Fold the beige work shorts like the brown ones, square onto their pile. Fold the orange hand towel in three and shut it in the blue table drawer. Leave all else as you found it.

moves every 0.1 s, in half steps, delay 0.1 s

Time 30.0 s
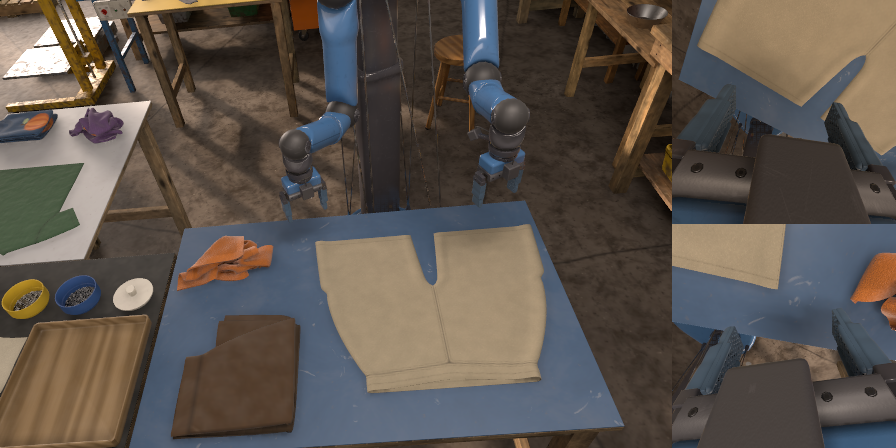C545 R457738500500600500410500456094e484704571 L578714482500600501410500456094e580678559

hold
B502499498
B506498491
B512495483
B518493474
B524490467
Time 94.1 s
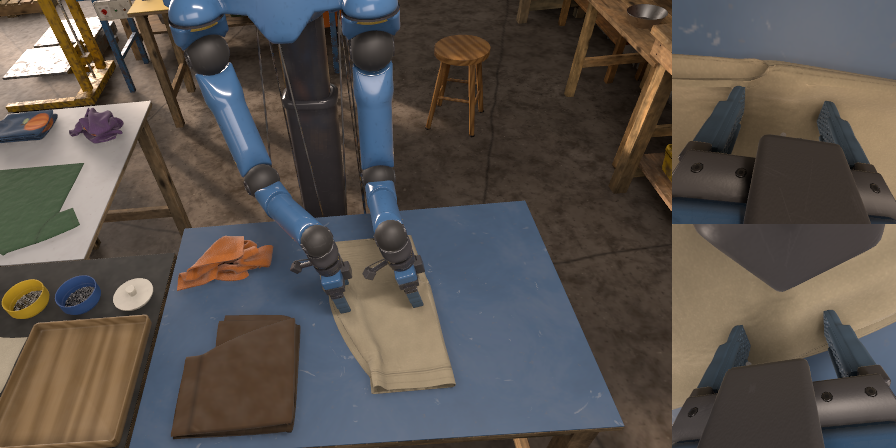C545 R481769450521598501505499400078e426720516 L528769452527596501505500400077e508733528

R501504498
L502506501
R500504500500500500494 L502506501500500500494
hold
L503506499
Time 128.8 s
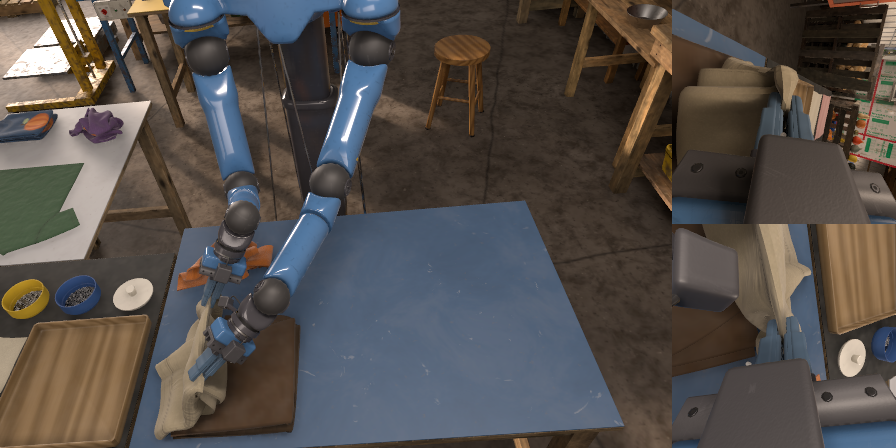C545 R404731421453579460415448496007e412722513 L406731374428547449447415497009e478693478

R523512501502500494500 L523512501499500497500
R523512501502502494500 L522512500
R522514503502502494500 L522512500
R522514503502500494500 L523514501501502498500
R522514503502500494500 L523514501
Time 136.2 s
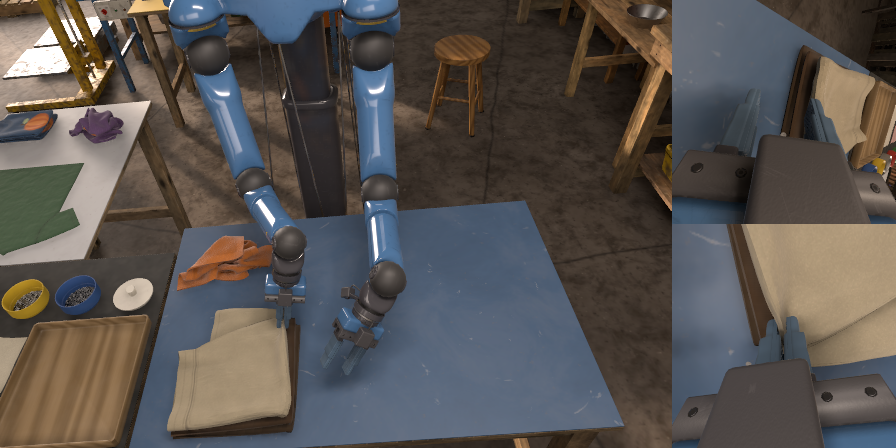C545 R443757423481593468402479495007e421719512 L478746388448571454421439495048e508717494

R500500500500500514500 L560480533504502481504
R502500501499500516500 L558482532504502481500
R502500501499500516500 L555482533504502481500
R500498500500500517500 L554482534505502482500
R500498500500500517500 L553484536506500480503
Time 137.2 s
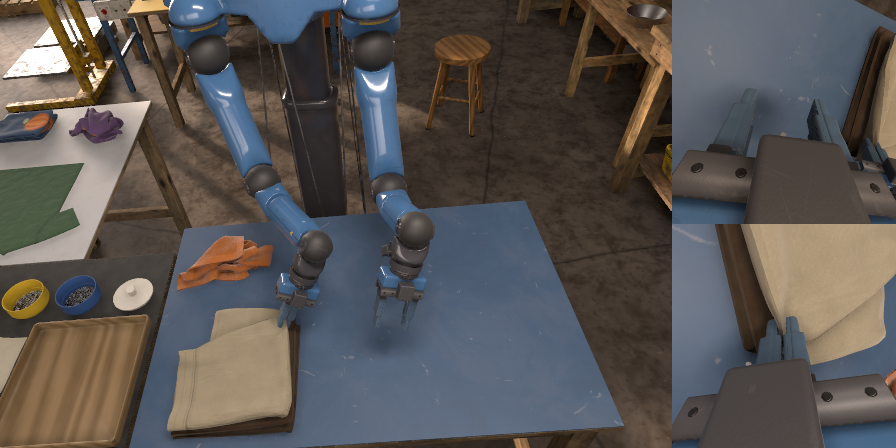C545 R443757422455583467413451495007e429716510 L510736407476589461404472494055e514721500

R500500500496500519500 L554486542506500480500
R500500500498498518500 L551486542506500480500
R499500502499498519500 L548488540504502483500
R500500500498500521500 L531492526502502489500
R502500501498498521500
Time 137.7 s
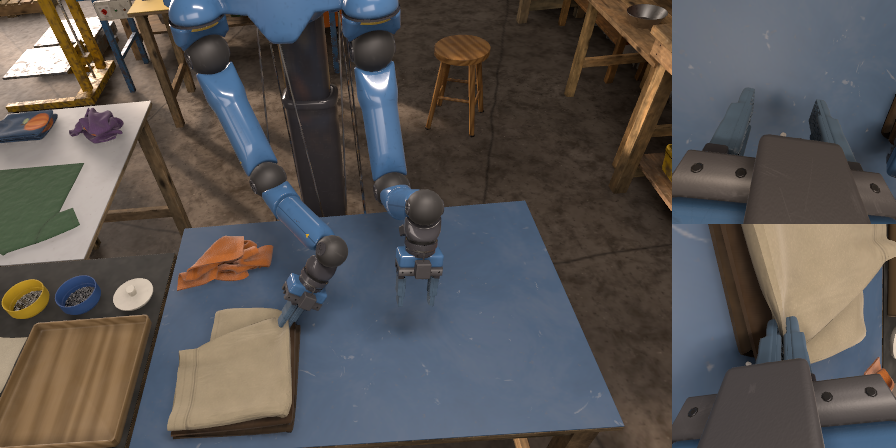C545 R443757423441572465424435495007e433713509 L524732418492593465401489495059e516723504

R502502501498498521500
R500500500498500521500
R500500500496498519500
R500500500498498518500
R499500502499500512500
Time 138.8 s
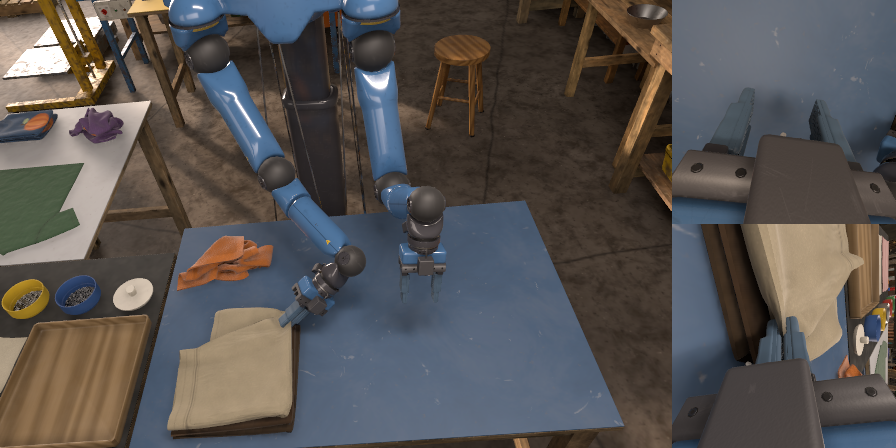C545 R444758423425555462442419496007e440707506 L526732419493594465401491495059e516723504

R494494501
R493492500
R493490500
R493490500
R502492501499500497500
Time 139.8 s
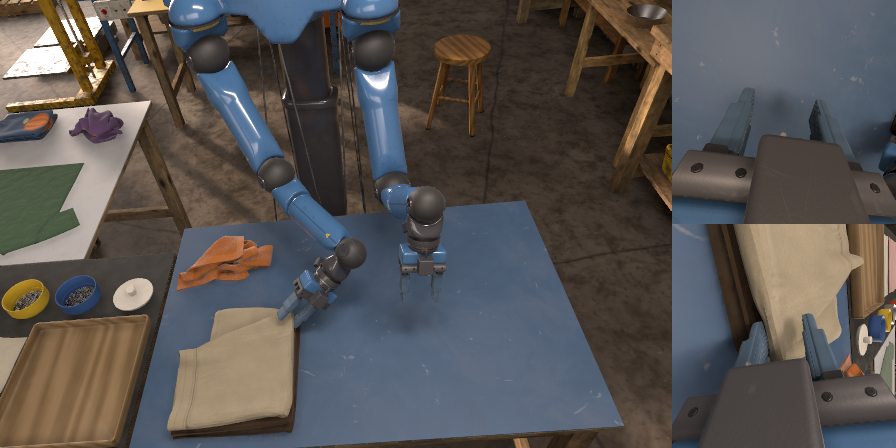C545 R447755424429558461438422496038e439709509 L526732419493594465401491495059e516723504

R535496509499500494500
R530496509499500494500
R524496507498498492500
R514494505500498490500
R506492502503500485500
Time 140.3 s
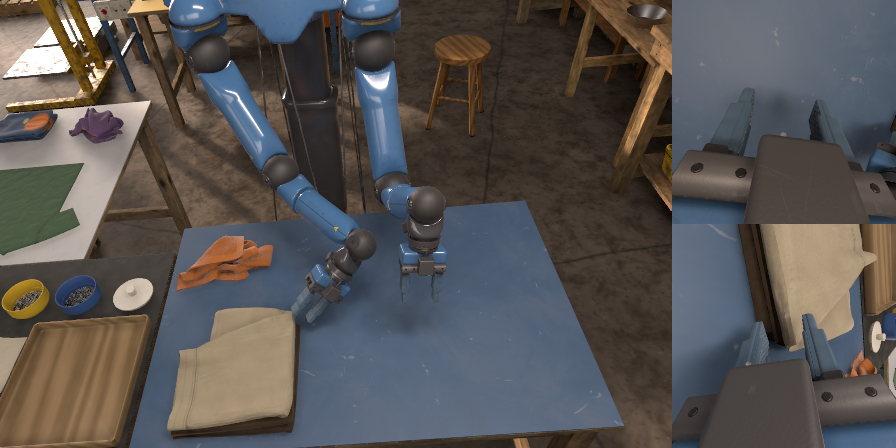C545 R455754426434563459432426496038e442708510 L526732419493594465401491495059e516723504

R502490501505502479500
R498486499505504475500
R498482499506504473500
R498480499505502475500
R497476498505502475500
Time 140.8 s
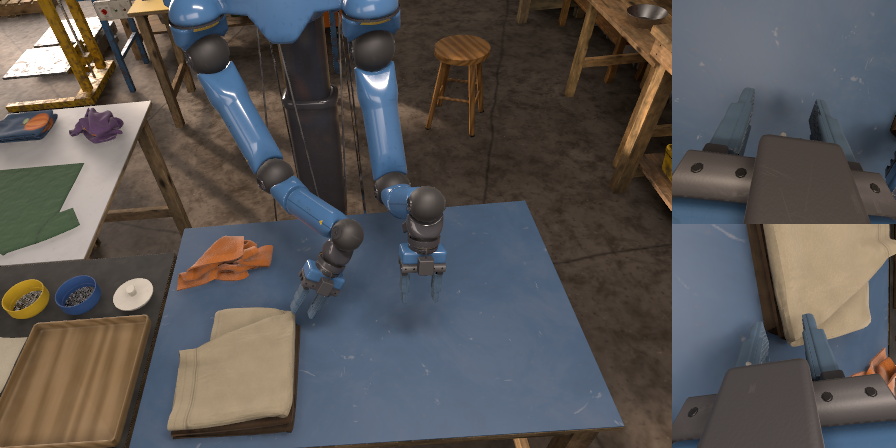C545 R456749426450579464417445495038e437712510 L526732419493594465401491495059e516723504

R495472497507504476500
R495472497507504476500
R495470494506502473500
R492470494505502475500
R494482498503502485500
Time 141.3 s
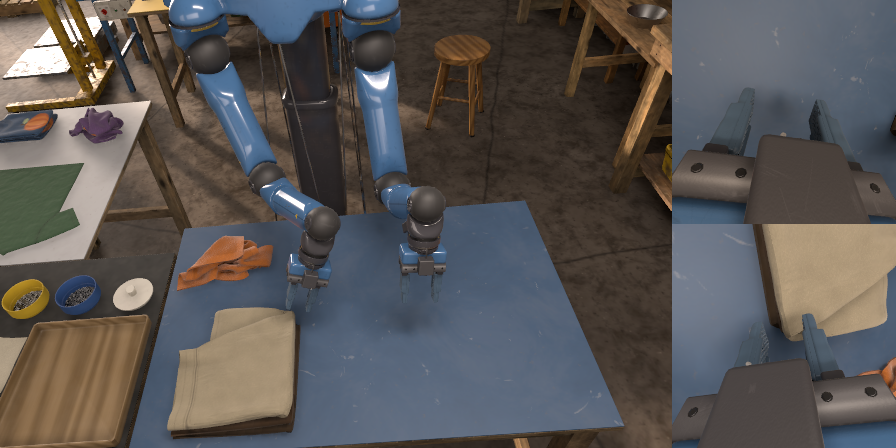C545 R454742425469590469406465495038e432712508 L526732419493594465401491495059e516723504

R498494499
hold
hold
R471500485502500497497
R440500471503502492493
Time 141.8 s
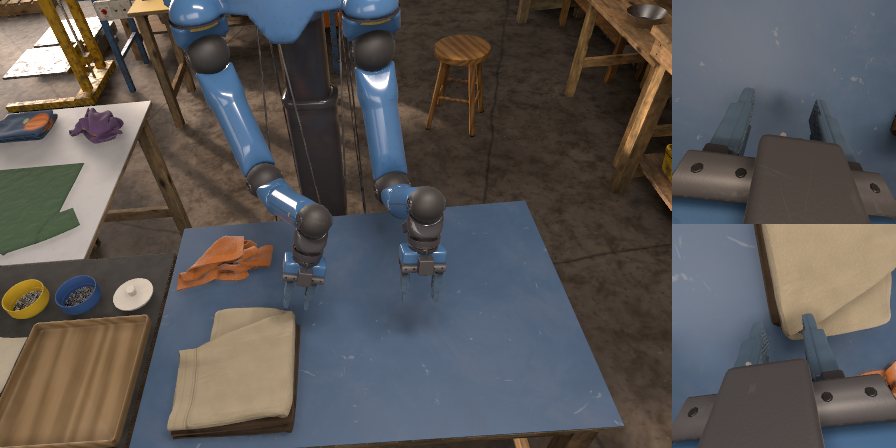C545 R453741424472592471405470494038e431712507 L526732419493594465401491495059e516723504

R430502464502502489500
R432502465502500489490
R433500467502500489500
R437500469501500491496 L502500501
R439502468503500492500
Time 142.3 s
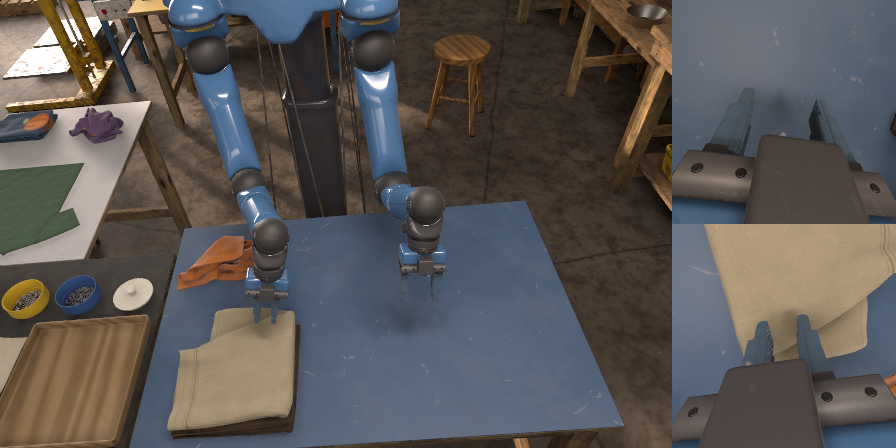C545 R434741415481595473402479495023e421712502 L525732419493594465401491495059e516723504

R439502468504502491497
R439502468502502489500
R441504469501500491500
R440506471501500491500
R438506470502500494500
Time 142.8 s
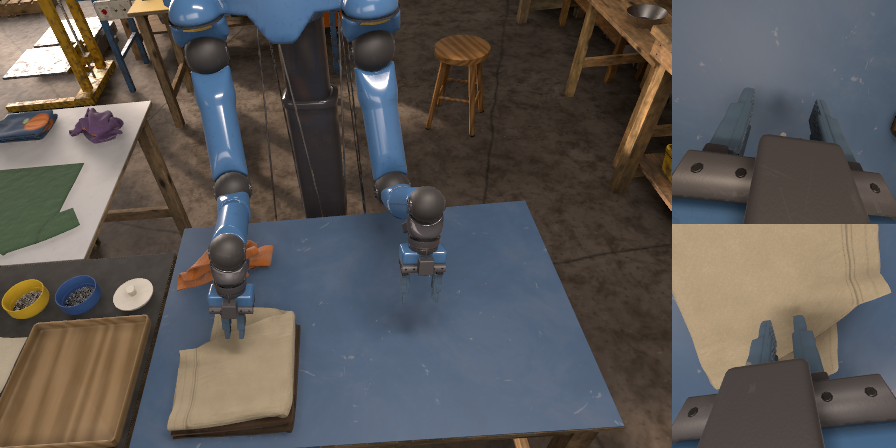C545 R416743405490597476401489495021e410708495 L526732419493594465401491495059e516723504

R437510469502500494500
R436514466502500494500
R436518466502500494500
R439520468502500494500
R446520473502500494500
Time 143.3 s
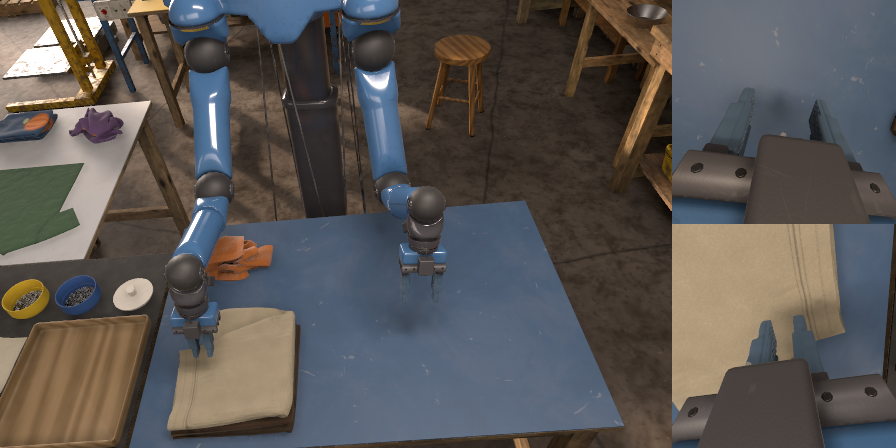C545 R400746397495597478400494495021e402703489 L526732419493594465401491495059e516723504

R453520477502500494500
R465520484502500494500
R478518490501500496500
R486518495
R494518498
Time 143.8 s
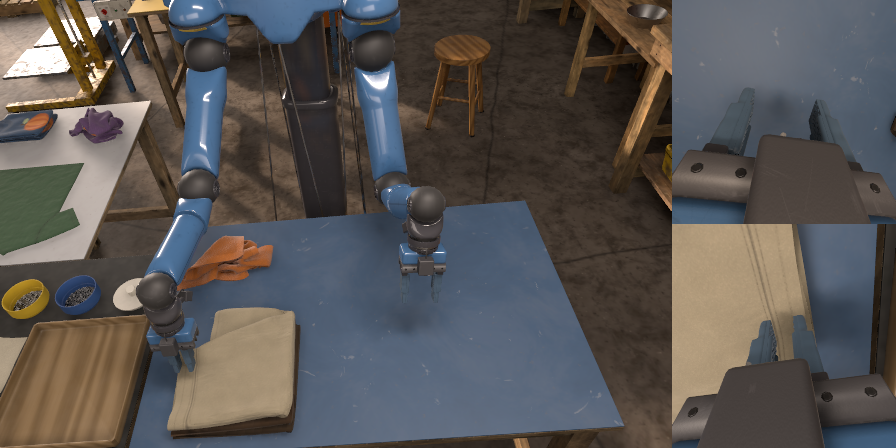C545 R390752392501598480400499495021e395696484 L526732419493594465401491495059e516723504

R497520501
R497520501
R497516501
R499510502
R498506503503500499500
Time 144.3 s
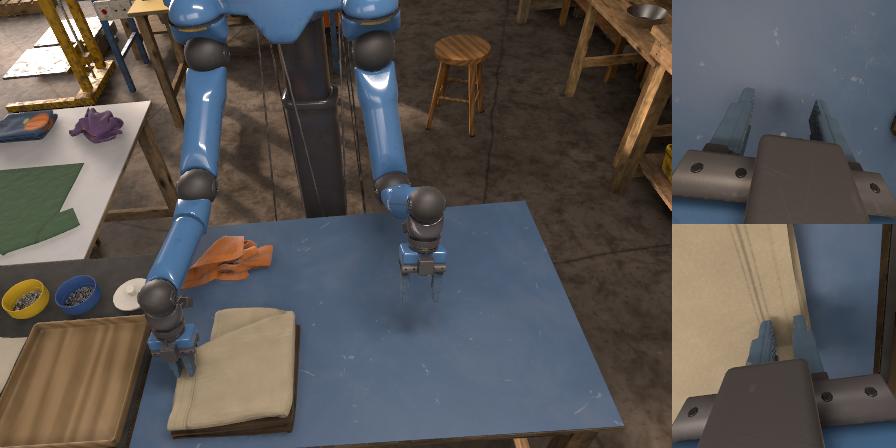C545 R389758392500598480400499495021e394695484 L526732419493594465401491495059e516723504

R498504506506500499500
R500500510506500499500
R500498514506500502500
R499500519506500502500
R500500522506500499500
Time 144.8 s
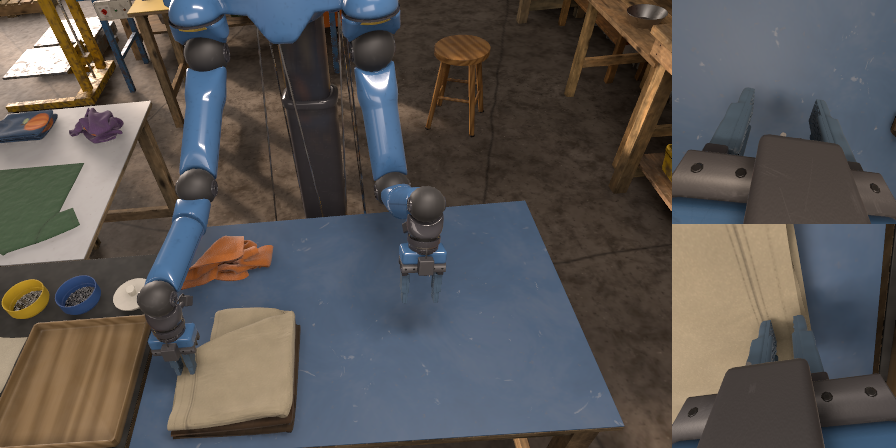C545 R389758394500599484400499495021e394695483 L526732419493594465401491495059e516723504

R499502523507500500500
R498500521507500500500
R499500519506500502500
R498500518506500502500
R500502514506500499500
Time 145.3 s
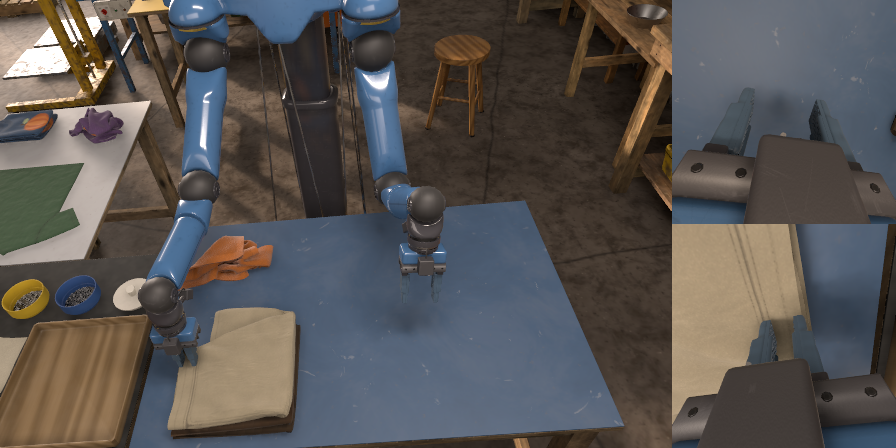C545 R389759401500600491400499495021e394698486 L526732419493594465401491495059e516723504

R500502510506500499500
R500504507507500500500
R499506504
hold
hold
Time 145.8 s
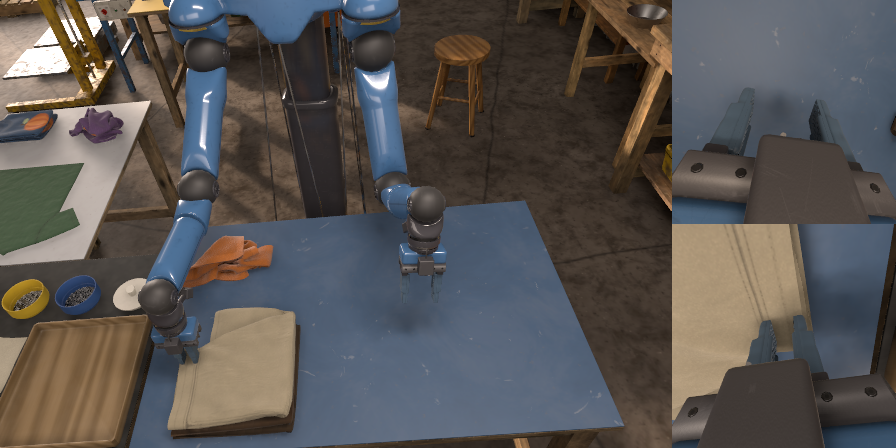C545 R389760402500600495400500495021e394697485 L526732419493594465401491495059e516723504

hold
hold
R500502500
hold
R500502500
hold
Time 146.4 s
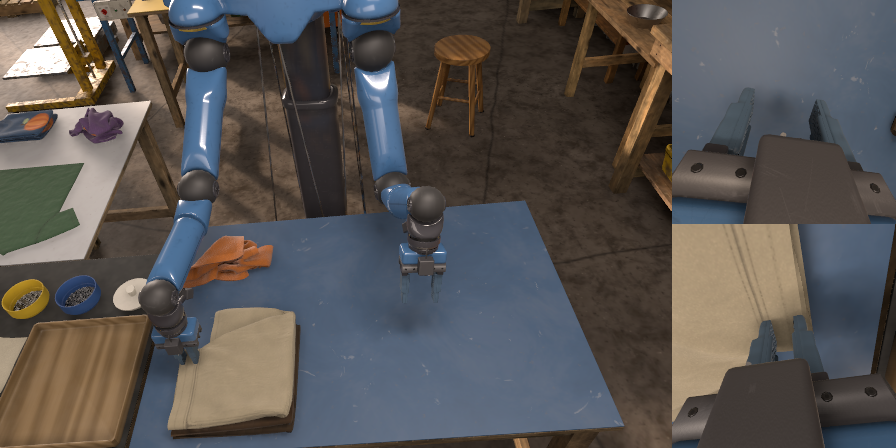C545 R389760402500600495400500495021e394697485 L526732419493594465401491495059e516723504

R500502500
hold
R500502500
hold
R500502500
hold
hold
R500502500
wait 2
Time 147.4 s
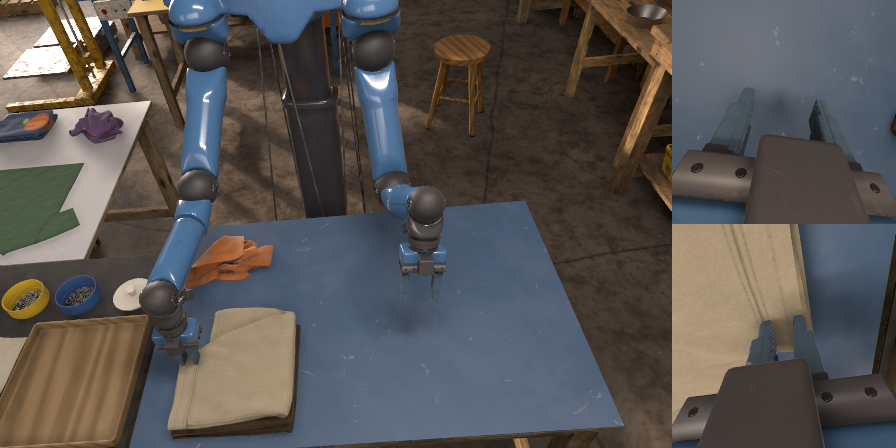C545 R389761402500600495400500495021e394697485 L526732420493594465401491495059e516723504

hold
R499496502
R499492504
R500496507
R499498512
R499500516
R498498521
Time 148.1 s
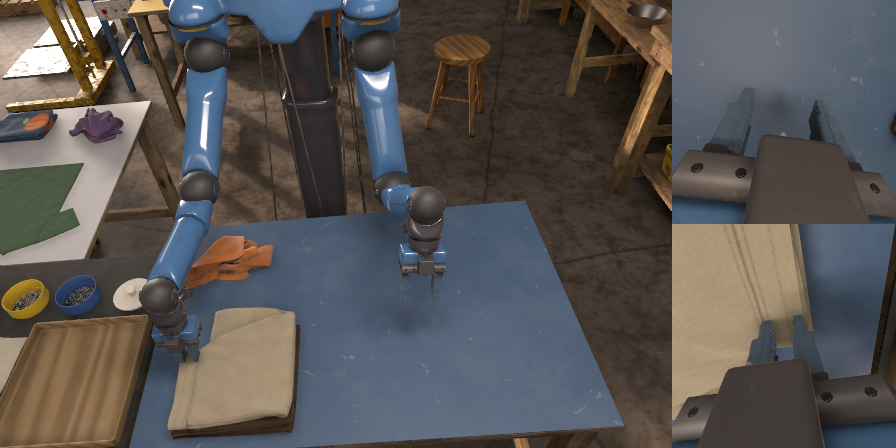C545 R389760404500600495400500495021e394700487 L526732419493594465401491495059e516723504

R498500528
R498500528
R500500517
hold
hold
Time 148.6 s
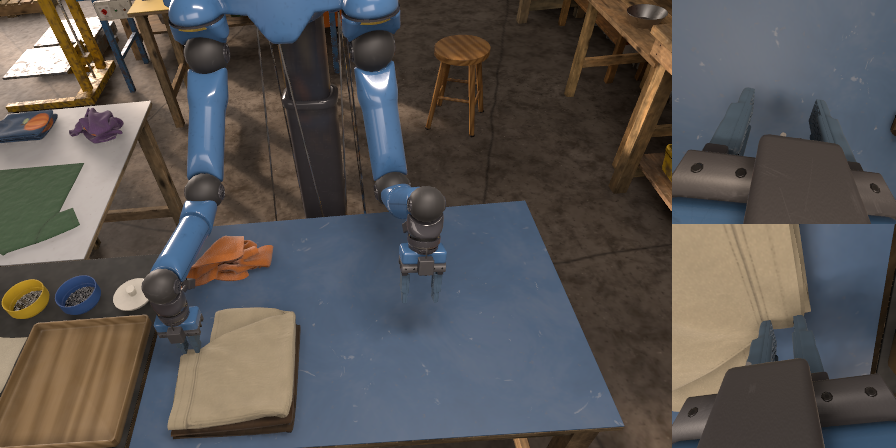C545 R388760409500600495400500495021e394706492 L526732420493594465401491495059e516723504

R500500500
R500498500
R499490502e499488497 L499490502e500492500
R499476502e499474497 L499476502e500478500
R500462500500502500500e499462497 L500462500e500464500
R500450500e499456497 L502450501e501458496
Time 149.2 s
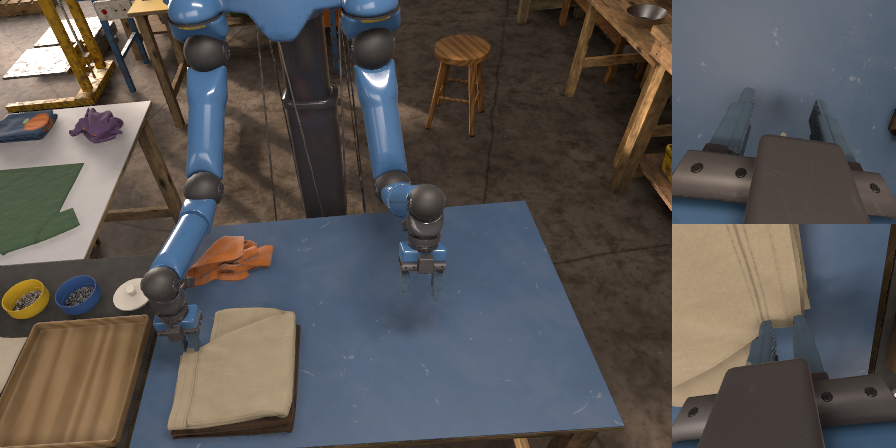C545 R388757409500600495400500495021e394704492 L526730419493594465401491495059e516720504

R500448500e501456498 L502448501e501456496
R499454502e500458500 L499454502e499458497
R499458502e500458500 L500458500e498458499
R500458500e500458500 L500458500e500458500
R500458500e501458498 L500460500e500460500
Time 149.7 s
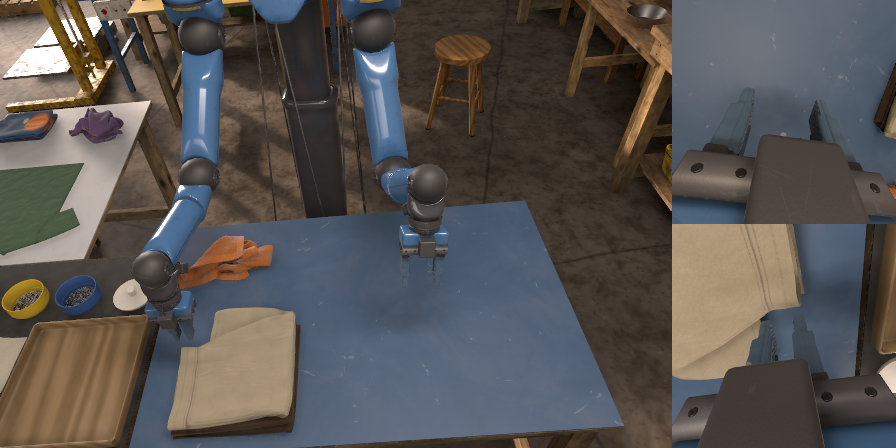C545 R388743409500600495400500495021e394690492 L526715419493594465401491495059e516706503

R502460501e500460500 L499462502e499460502
R502466501e500460500 L499466502e498462503
R500478500e500466500 L500478500e498470506
L500492500
hold
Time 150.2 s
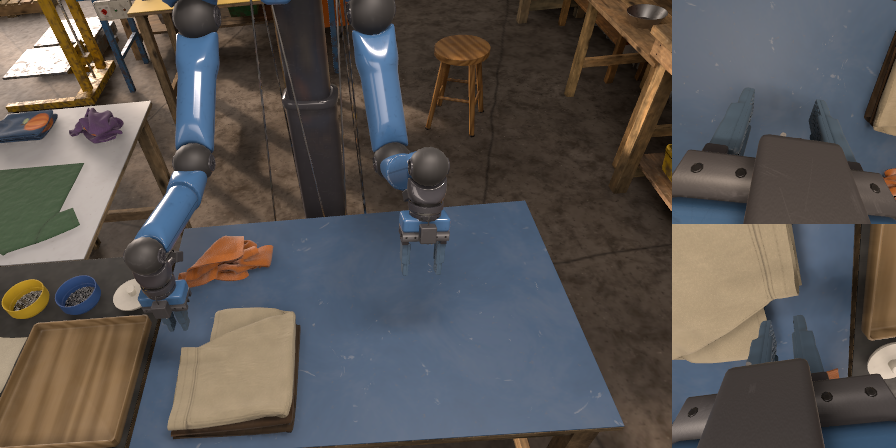C545 R388735409500600495400500495021e394681492 L526707419493594465401491495059e516698504

R500500500
hold
hold
R488502528500498500503 L478514507500500510500
R474508555500498500508 L458530512502500518500
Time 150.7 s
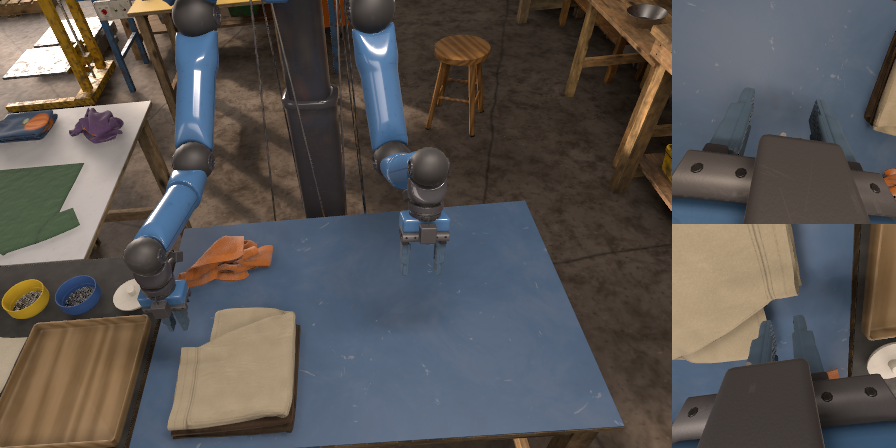C545 R388735409500600495400500495021e394681492 L526707419493594466401491495059e516698504

R471512565 L450536517503500524500
R473510561500500500504 L449534518503502524500
R474512560 L449534518503502524500
R476512556500500500504 L449534521503502524500
R478512553 L451532522503502524500
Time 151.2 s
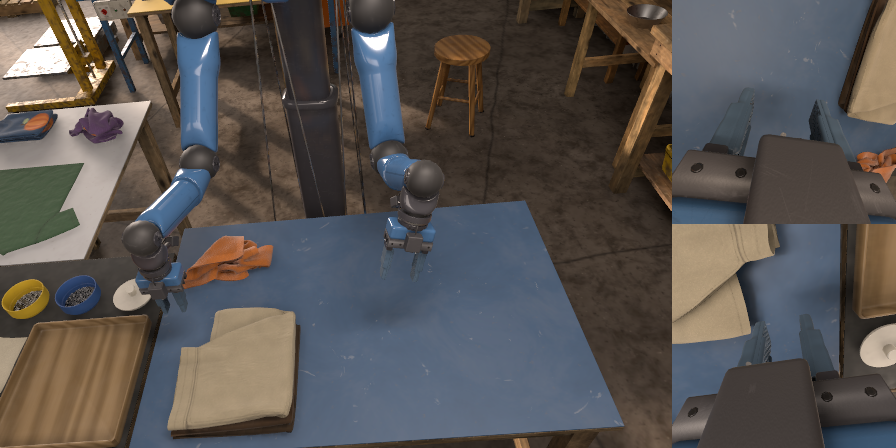C545 R381738425500600495400500495032e392693506 L512717424474591468405471495059e514702511

R481514550502500501504 L450530524501502523500
R482514548 L449528526501500523500
R481514545 L448526527503500524500
R485514540501500498500 L448524530503504521500
R486514539503500499503 L448524534504506519497
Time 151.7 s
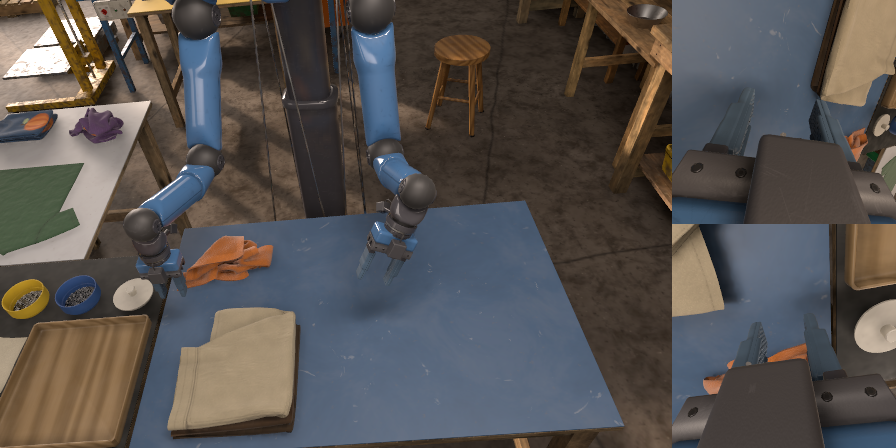C545 R376742439500600495400500495040e391701518 L498725430454584471413451495059e512706520

R487514537 L445522538505504518500
R489514538 L445522542503504517495
R487516537503500499500 L447522546503506517500
R488516535503500499503 L445520549505506518500
R489516534503500499500 L443518551505504518500
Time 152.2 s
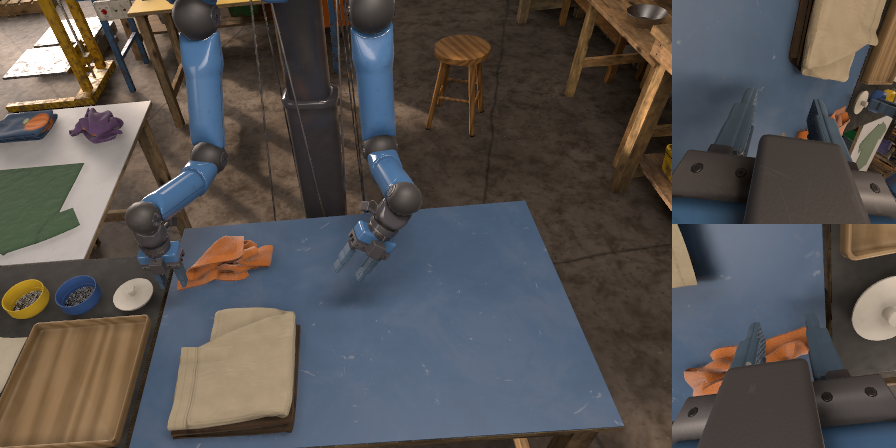C545 R372746450500600497400500495046e391705528 L482732443438575477424436497054e509709534

R490516529 L445518552503504517496
R491518528503500502500 L445520552503506517500
R494516527503500502504 L446518551502506518497
R495518525503500499500 L447516549504504519500
R495516521 L447514549505504518500
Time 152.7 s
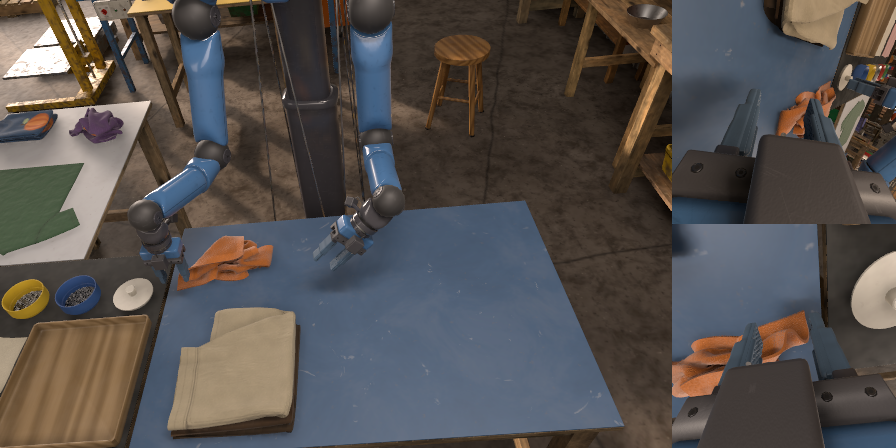C545 R369751458500600499400500494050e392707534 L467737457425564482435424498047e507711548

R498510513 L447514546503504517500
L447514542503506517500
L451512537504506515500
L453510533504504512500
L453510533502504511500
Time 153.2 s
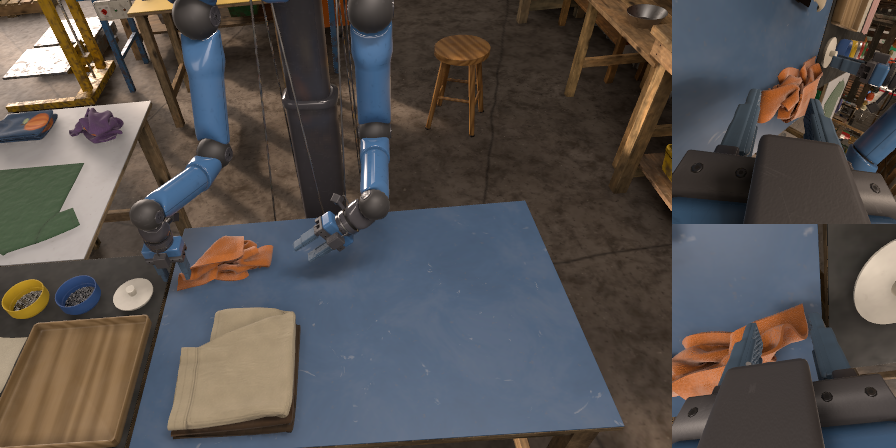C545 R369753460500600500400500494050e392707536 L452741468416553488447415497047e507711556

R500500500 L451510532500504510500
L453510531500504510500
L455510530500504510500
L455508527502504511500
L455506527502504511500
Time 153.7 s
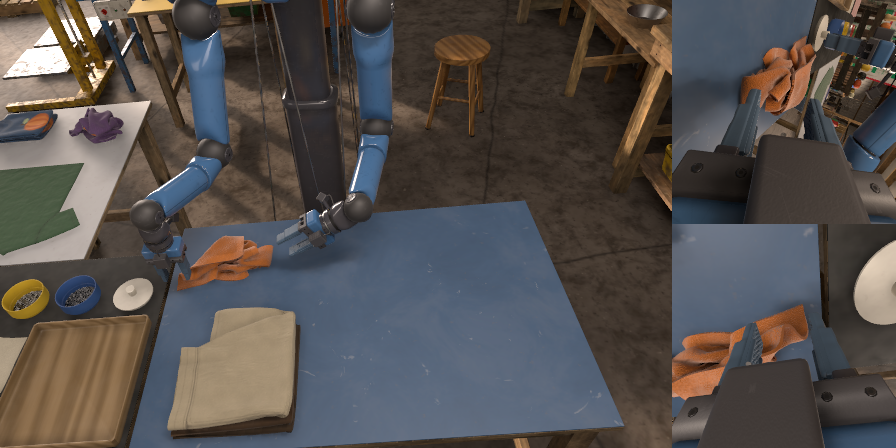C545 R369753460500600500400500494050e392707536 L440744476411546491454411498047e509710559

L456506526500504510500
L460506523500504510500
L475502515
hold
hold
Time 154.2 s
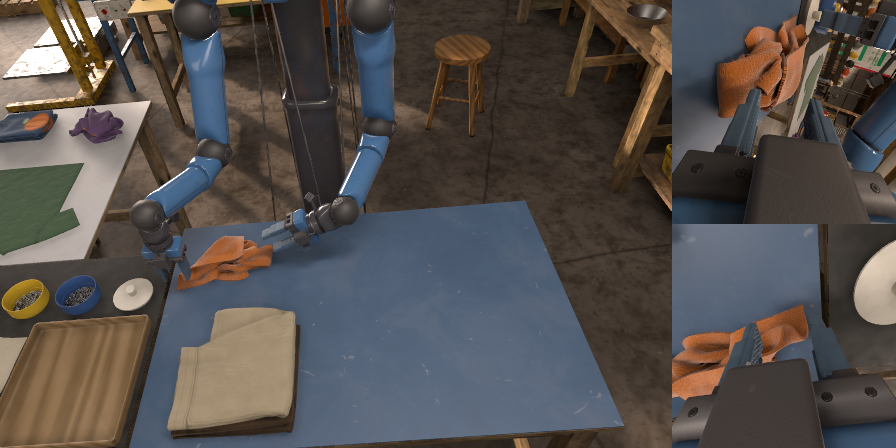C545 R369753460500600500400500494050e392707536 L430746482408538495462407498047e510710560

hold
hold
L483500500502500501497
L464502502502500501495
L462504503
L464504502
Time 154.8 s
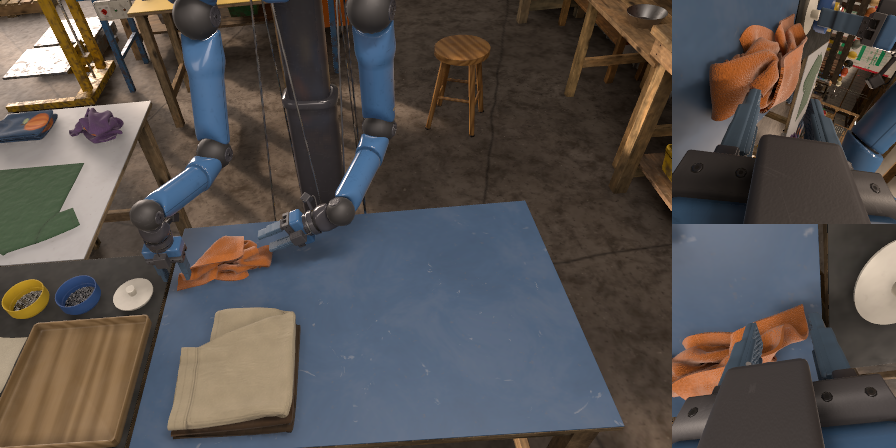C545 R369753460500600500400500494050e392707536 L426746483407537495463407497047e510710558

L470504501
L474504502
L479506503
L483506500
L484508499
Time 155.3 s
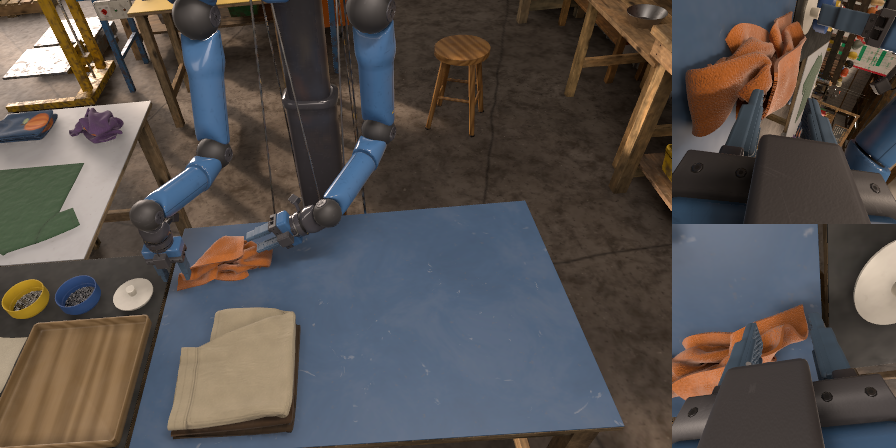C545 R369753460500600500400500494050e392707536 L418747483407538495463407497042e510711555

L486510500
L487510501
L488508499
L492510502
L494510501
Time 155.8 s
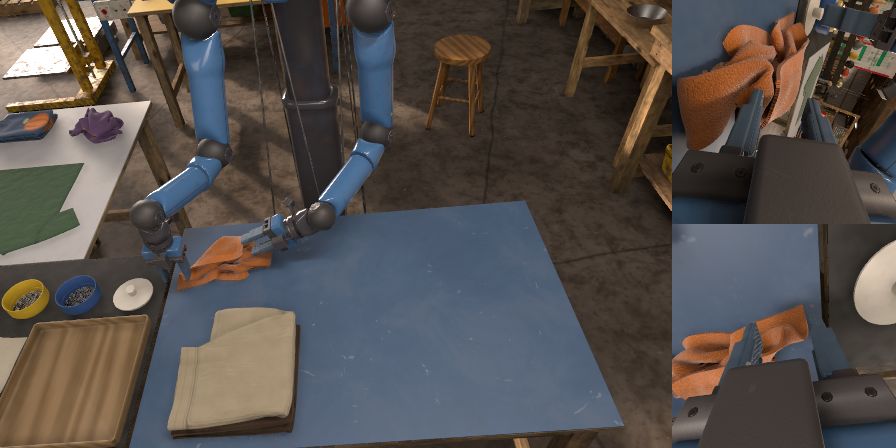C545 R369753460500600500400500494050e392707536 L414750483407537495463407497042e509711553

L497508501
hold
L500500500
hold
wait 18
L496496499
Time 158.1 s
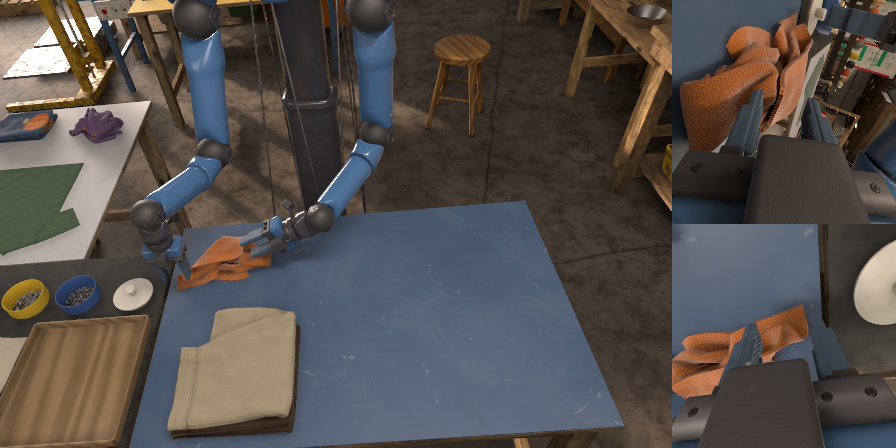C545 R369753460500600500400500494050e392707536 L413752483407537495463407497042e508711552

L493494500
L490494500
L488496499
L488498499
L488500499
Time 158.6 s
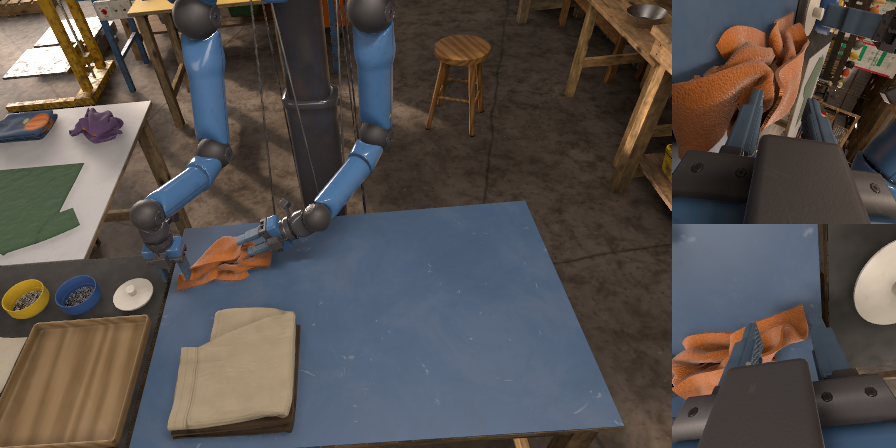C545 R369753460500600500400500494050e392707536 L410751483407538495463407497042e508711551

L488500499
L487498498
L487498498
L486500500
L484500499
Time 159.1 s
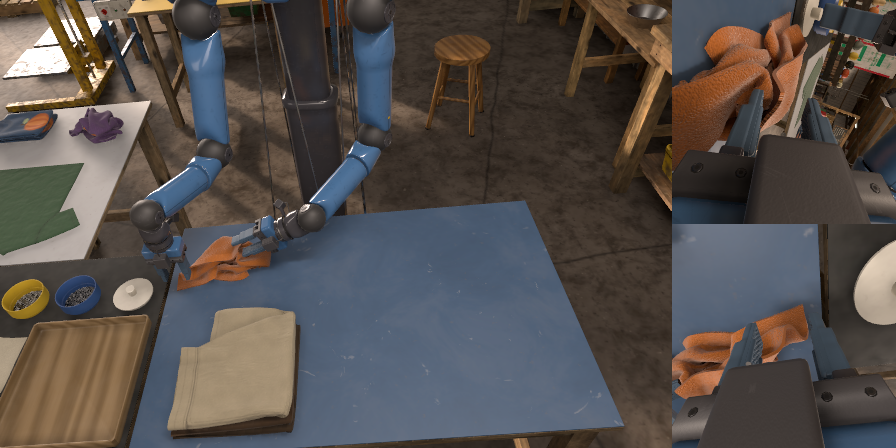C545 R369753460500600500400500494050e392707536 L407751483407538495463407497042e507711549

L484500499
L484500499
L484498499
hold
L497500501
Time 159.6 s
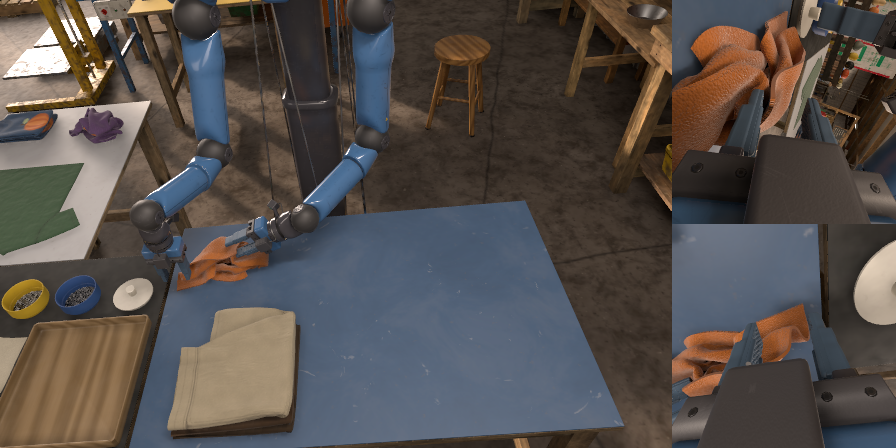C545 R369753460500600500400500494050e392707536 L403750482407537495463407497042e505711547

hold
hold
hold
hold
L497500501499502502500
L492498502499502504500
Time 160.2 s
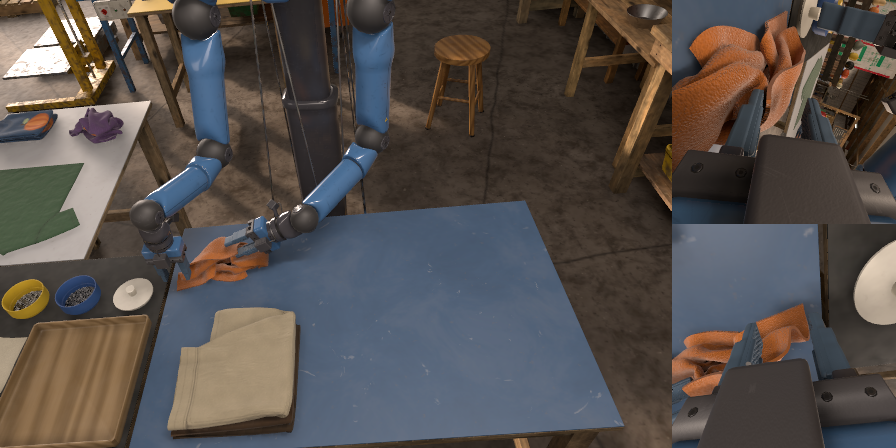C545 R369753460500600500400500494050e392707536 L402751482407537495463407498042e504711547

L490498500499500504500
L492498502
L491498503499500504500
L489498502
L492498502499500504500
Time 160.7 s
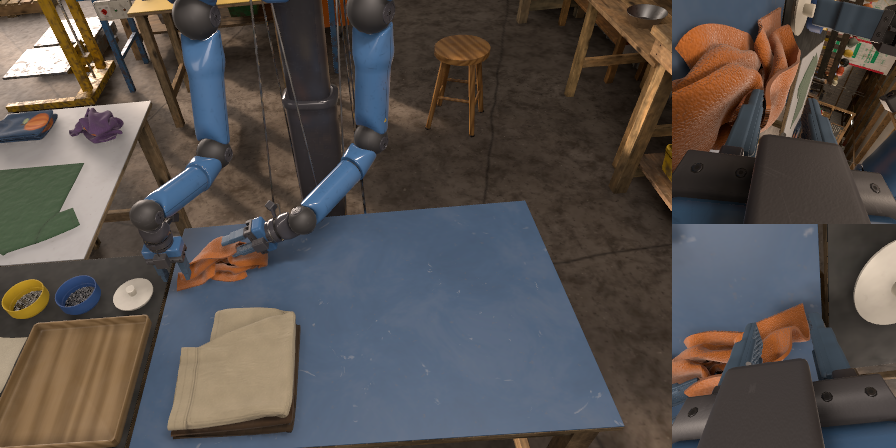C545 R369753460500600500400500494050e392707536 L400750483406534495466406498042e504711546

L492496502
L491498503499500504500
L492498502
L494500501
hold
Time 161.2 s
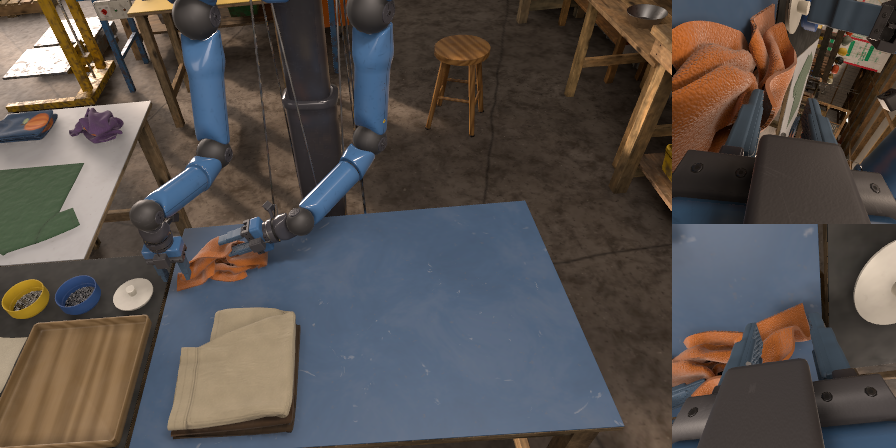C545 R369753460500600500400500494050e392707536 L398750483405531495469405499042e503711545

hold
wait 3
L500502500500500500488
L501506503500500500476
L501508503
L501508503500500500460
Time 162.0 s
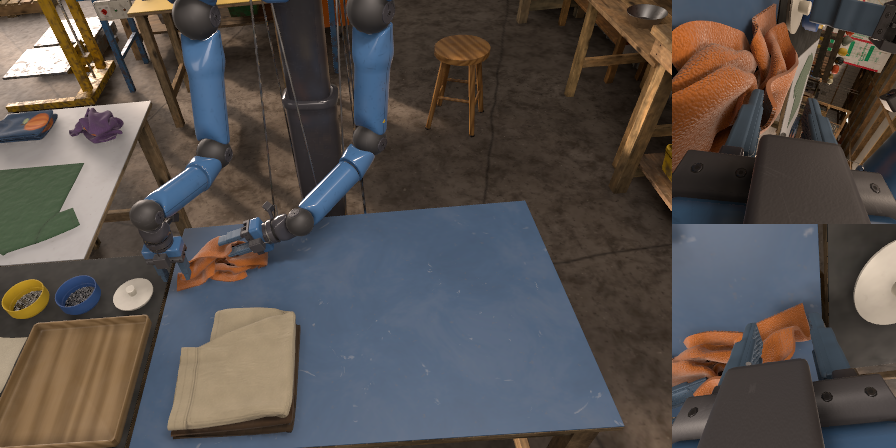C545 R369753460500600500400500494050e392707536 L398751484405531495469405499038e503711545

L501508503500500500462
L501508503
hold
hold
L500500500
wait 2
L504490501494504498500
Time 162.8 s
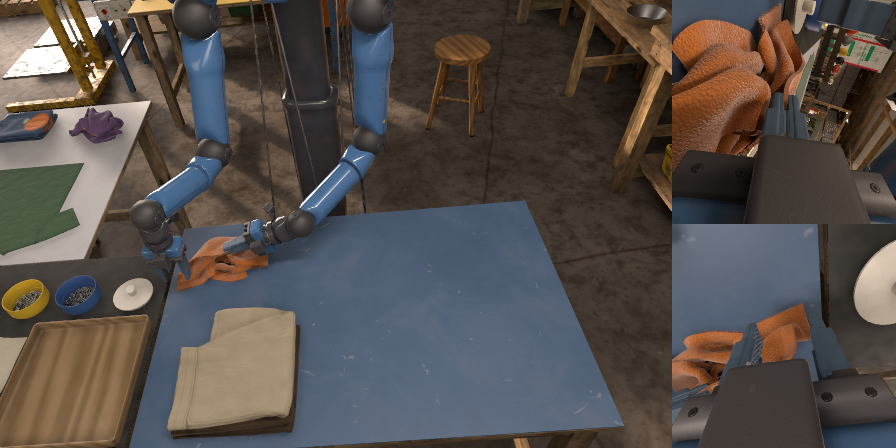C545 R369753460500600500400500494050e392707536 L398753484405531495469405499003e503711545

L508480503488506497500
L509476504485506494500
L509476501485504494500
L508478503486506495500
L508478503486506495500
